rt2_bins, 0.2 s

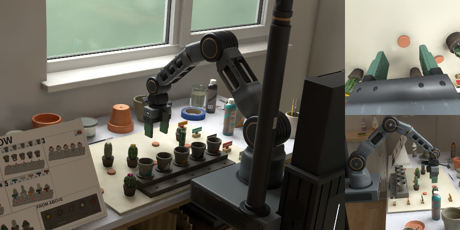R 554 29 73, -1 0 -100, 1 -100 0, 64. Base. Camera -858 1238 846, 69 -63 -35, -65 -75 7

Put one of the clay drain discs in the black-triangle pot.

0 131 126 114 128 128 128 81 128 128 128
